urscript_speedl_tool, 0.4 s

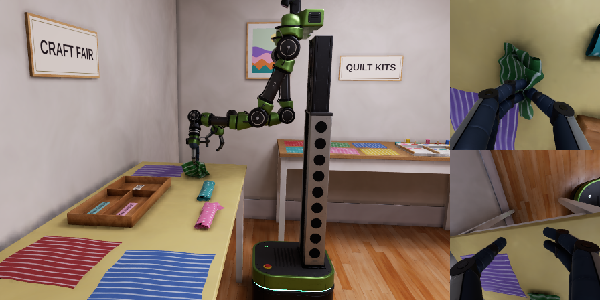R -77 419 2376, -26 97 2, 93 26 -27, 60, tips 0 -39 145, 12 37 146, -12 38 147. L -163 431 1975, 1 99 14, -7 14 -99, 0, tips 0 6 146, 12 -6 147, -12 -6 147. Base. Camera 1326, 0 18 98, 100 -1 0

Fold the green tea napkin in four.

speedl(in_tool([0.000, 0.000, 0.000, 0.00, 0.00, 0.00]), a=5) # right
rq_move(133) # right
set_thumb([0.000, 0.000, 0.000]) # right
set_index([0.000, 0.000, 0.000]) # right
set_middle([0.000, 0.000, 0.000]) # right
speedl(in_tool([-0.001, 0.094, 0.041, 0.31, 0.00, 0.00]), a=5) # left
rq_move(255) # left
set_thumb([0.000, 0.000, 0.000]) # left
set_index([0.000, 0.000, 0.000]) # left
set_middle([0.000, 0.000, 0.000]) # left
set_base([0.000, 0.000, 0.000])
